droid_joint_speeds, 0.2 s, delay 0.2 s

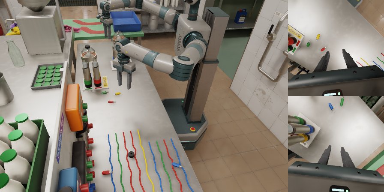R joints 105 45 -102 82 -80 90 -2, 683 -346 178, 0 0 -100, 62 -78 0, 41. L joints 112 64 -105 110 100 -91 99, 540 398 180, 0 -1 -100, -82 57 -1, 54. Torso joints 600. Base. Camera 531 1359 888, -9 -77 -64, -100 9 4

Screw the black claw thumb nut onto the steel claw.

[0.00, 0.00, 0.00, 0.00, 0.00, 0.00, 0.00, 0.68, -0.07, 0.30, -0.14, -0.40, -0.15, 0.11, -0.69, 0.58, -0.001, 0.000, 0.000, 0.00]
